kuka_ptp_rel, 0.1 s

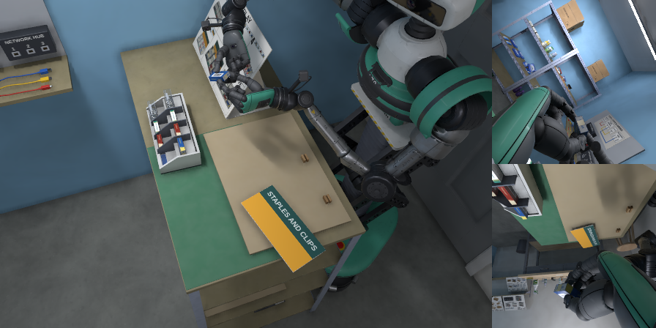R joints 116 72 -111 111 150 -37 152, 526 -133 1162, 64 75 14, -31 43 -85, 9, tips 15 34 124, 24 58 125, 6 59 126, -10 42 56, -22 42 51. L joints 25 3 -47 113 -51 -44 150, 519 -103 1168, 60 -77 24, -78 -62 -4, 13, tips 16 -27 124, 15 -65 125, 7 -45 63, -10 -43 56, -22 -42 51. Torso joints 292. Base. Camera 756 664 1926, -21 -53 -82, -94 34 3

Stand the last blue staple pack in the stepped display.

R: PTP_REL {A1 -0.04, A2 0.06, A3 0.02, A4 -0.04, A5 0.06, A6 -0.06, A7 -0.10}
R: GRIP(0.0)
L: PTP_REL {A1 0.03, A2 -0.07, A3 -0.04, A4 -0.08, A5 -0.04, A6 -0.01, A7 -0.01}
L: GRIP(0.0)
SET_base({forward 0.0, left 2.5, turn_left 0.00})
